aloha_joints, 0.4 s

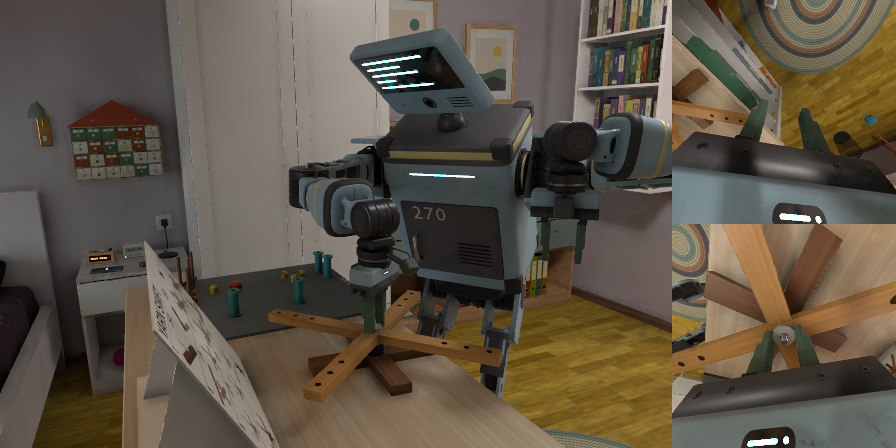R joints 113 3 -94 68 -90 87 -25, 548 22 82, 0 -2 -100, 100 0 0, 29. L joints 139 71 -98 127 -75 97 -118, 377 322 214, 1 0 -100, -10 99 0, 44. Torso joints 428. Base. Camera 1341 469 482, -81 -54 -22, -55 84 -3
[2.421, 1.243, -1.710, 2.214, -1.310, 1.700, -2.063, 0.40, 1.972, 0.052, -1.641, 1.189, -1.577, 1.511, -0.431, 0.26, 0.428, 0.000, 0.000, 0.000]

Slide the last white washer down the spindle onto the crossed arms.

[2.421, 1.243, -1.710, 2.214, -1.310, 1.700, -2.063, 0.40, 1.969, 0.052, -1.642, 1.189, -1.580, 1.508, -0.430, 0.49, 0.428, 0.000, 0.000, 0.000]
